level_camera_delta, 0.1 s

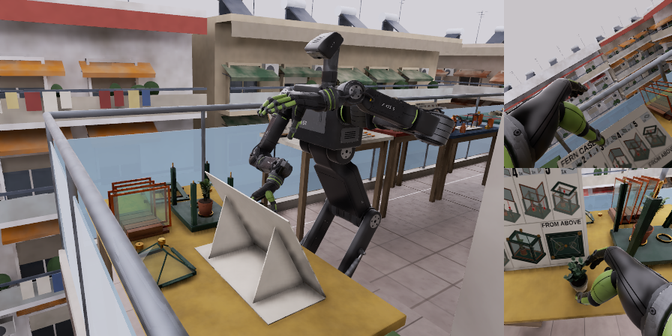R 61 550 1199, 14 77 -62, -98 0 -21, 60, tips 15 9 125, 24 84 126, 6 84 125, -10 40 66, -21 39 60. L 74 168 982, -62 78 -3, 74 60 29, 96, tips 15 12 123, 21 -106 124, 4 -106 125, -13 -107 122, -28 -104 102. Base. Camera 609, 1 29 96, 100 -3 0

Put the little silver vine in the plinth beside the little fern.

R503515488500500500499t500500500i500500500m500501500r500500500l500500500 L500500500 B500500500
